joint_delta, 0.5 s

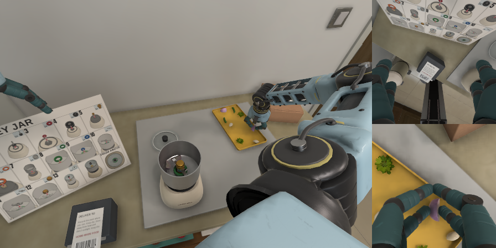R joints 60 101 -101 84 -103 42 -15, 274 -702 56, 6 -33 -94, -98 -19 0, 0, tips 18 -7 131, 19 5 131, -19 13 131, -19 -13 131. L joints 111 -13 -105 22 -64 101 -55, 577 0 380, 0 0 -100, 0 -100 0, 112, tips 19 66 131, 19 -66 131, -19 -66 131, -19 66 131. Torso joints 818. Base. Head -46 46. Camera 109 -62 658, 48 -50 -72, -72 -69 0

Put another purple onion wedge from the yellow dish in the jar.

R514506542513497556492500t500503499i500495498m500495498r500505498 L500501500502500500501500 B500500500
